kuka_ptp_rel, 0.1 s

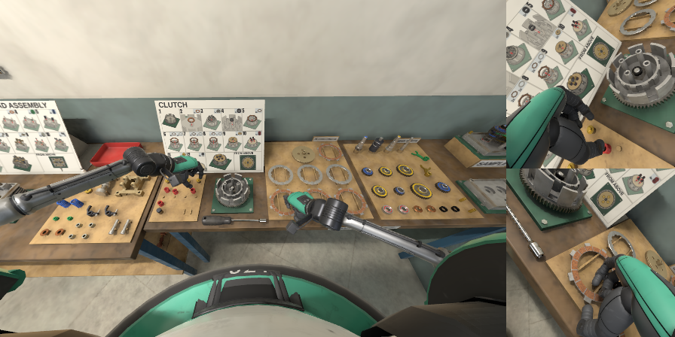R joints 2 57 -46 123 12 -50 44, 331 -161 6, -1 -1 -100, 94 35 -1, 19, tips 16 23 107, 17 71 108, 6 44 75, -10 40 66, -22 39 60. L joints 45 63 -69 108 59 -40 11, 446 192 78, -1 0 -100, -80 60 1, 20, tips 15 -22 125, 15 -71 126, 6 -43 74, -10 -40 66, -22 -39 60. Torso joints 411. Base. Head -3 51. Camera 80 -4 596, 62 -3 -78, -5 -100 0

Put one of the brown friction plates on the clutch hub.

R: GRIP(19.1)
L: PTP_REL {A1 0.02, A2 -0.04, A3 -0.01, A4 -0.07, A5 0.05, A6 0.00, A7 -0.05}
